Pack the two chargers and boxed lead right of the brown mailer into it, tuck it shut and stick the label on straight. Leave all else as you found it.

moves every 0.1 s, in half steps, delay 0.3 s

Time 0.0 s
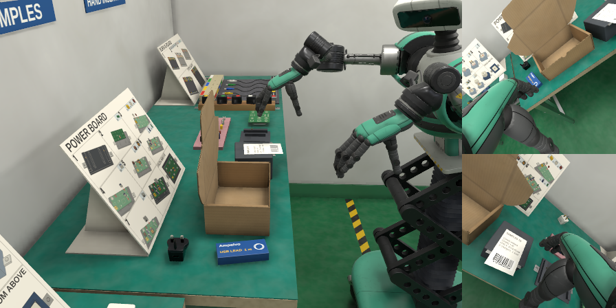C525 R535598539500600501400500509096t515488623i521606624m504606625r487607622l472604602e587574614 L569596437501600501600499491096t515512623i521394624m504394625r487393622l472396602e654602419

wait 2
Li501500500r500511501l500502501
Li502500500m501500500r500542494l502524507
Li502500500m502500500r502563467l506554496
Lr503551448l507561468
Ll504538454
Ll502511463
Ll500500484
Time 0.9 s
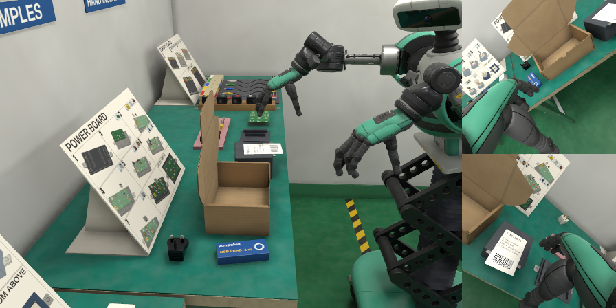C525 R535598539501600501400500509096t515488623i521606624m504606625r487607622l472604602e587574614 L569596437501600501600499491096t515512623i523395624m505394625r488437614l474423609e654602419

Lr500500495l501499495
R503498516 Ll500500498
R504494542 Lr500500498
R506490572 Lr500499499
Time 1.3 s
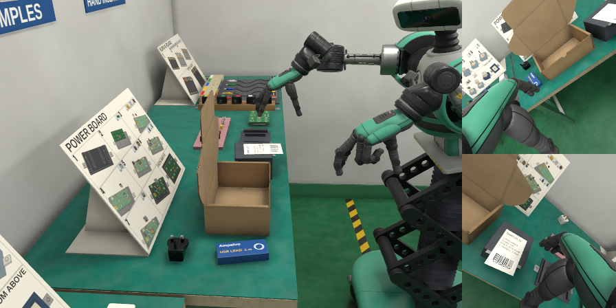C525 R535598539501600501400500509096t515488623i521606624m504606625r487607622l472604602e587574614 L569596437501600501600500491096t515512623i523394624m506394625r490460571l479461562e654602419

R507488598
R509488612
R510486614
R510486614
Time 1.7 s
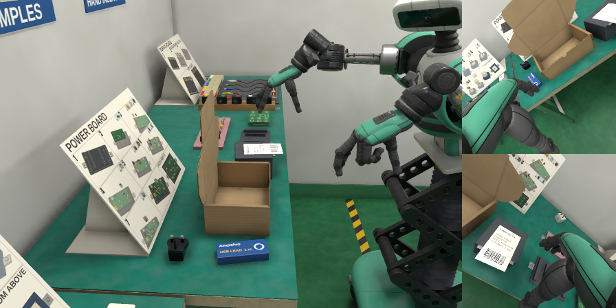C525 R535597547500600501400500509096t515488623i521606624m504606625r487607622l472604602e589574622 L569596436501600501600499491096t515512623i523394624m506394625r490460567l479461560e654602419

R507486615
R507486615e562508569
R509486616
R510486612
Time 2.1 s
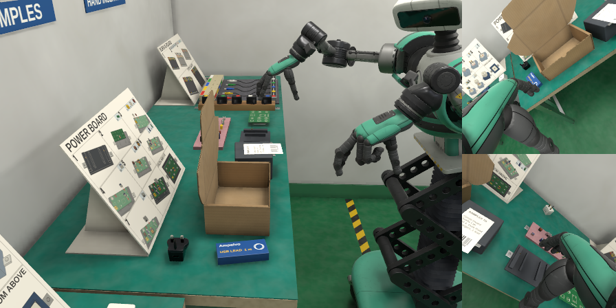C525 R537595571500600501400500509096t515488623i521606624m504606625r487607622l472604602e599575641 L569596437501600501600499491096t515512623i523394624m506394625r490459566l478461560e654602419

R509488605
R506488589
R505492568
R503494539
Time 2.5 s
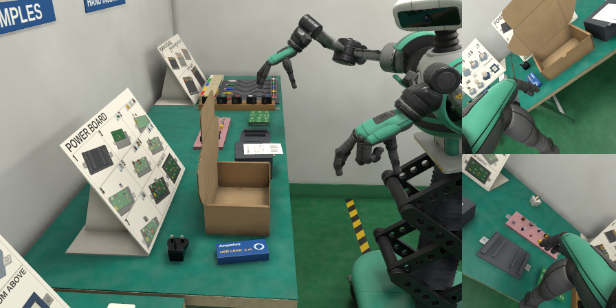C525 R539592596501600501400501509096t515488623i521606624m504606625r487607622l472604602e614576655 L569596437501600501600500491096t515512623i523394624m506394625r490459566l478461560e654602419

hold
hold
hold
R500500500
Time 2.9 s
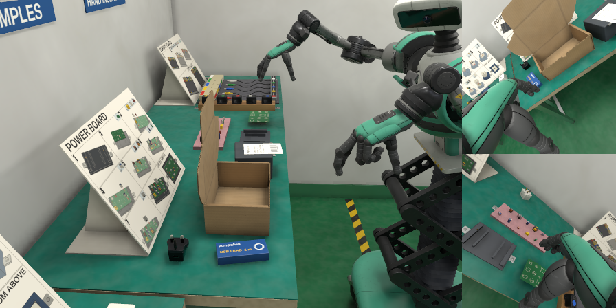C525 R540590611501600501400501508096t515488623i521606624m504606625r487607622l472604602e623576661 L569596437501600501600499491096t515512623i523394624m506394625r490459566l478461560e654602419

R502500501499500502500
B504503502
B509507506
B515512509
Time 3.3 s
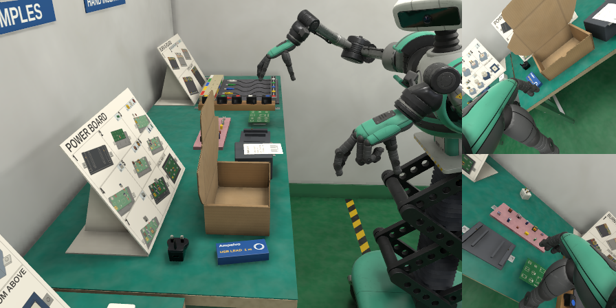C525 R539590611501600501400501509096t515488623i521606624m504606625r487607622l472604602e623576661 L569596437501600501600499491096t515512623i523394624m506394625r490459566l478461560e654602419

R493502495 L495504496 B521517513
B527521516
B531524519
B535528521
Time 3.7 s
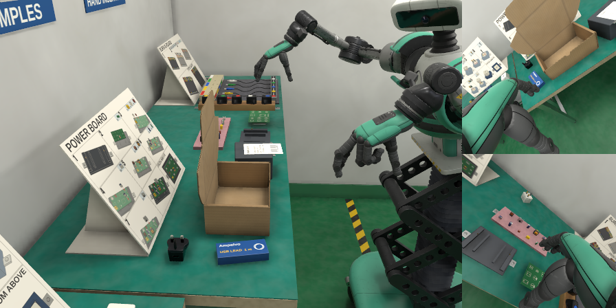C525 R537590608500600500400500507096t515488623i521606624m504606625r487607622l472604602e618576658 L568595434500600500600500492096t515512623i523394624m506394625r490459566l478461560e652602416

B537530523
B539532524
B540533525
B541533524
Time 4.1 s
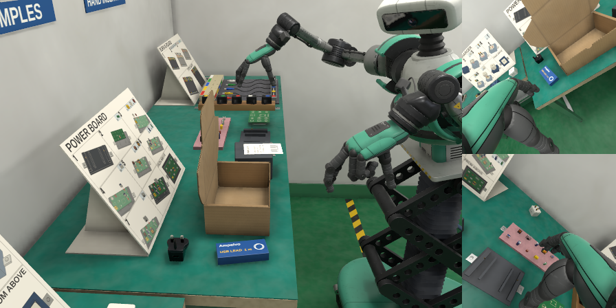C525 R517590590500600500400500501096t515488623i521606624m504606625r487607622l472604602e597576645 L559595418500600500600500498096t515512623i523394624m506394625r490459566l478461560e645602406

B540531524
B538530523
B535528521
B531525519
